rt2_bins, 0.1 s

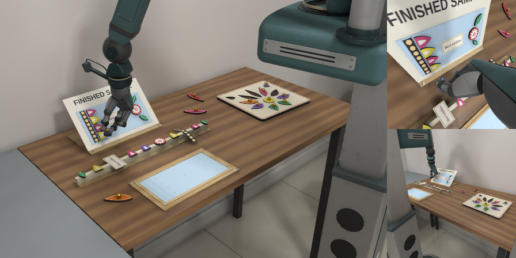R 553 215 73, -6 60 -80, 7 -80 -60, 0, tips 45 45 119, 20 45 120, 5 40 64. Base. Camera -256 961 671, 51 -72 -48, -82 -58 0

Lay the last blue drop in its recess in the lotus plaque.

0 124 106 128 128 127 142 255 128 128 128 128 128 128 128 128 128 128 128 128
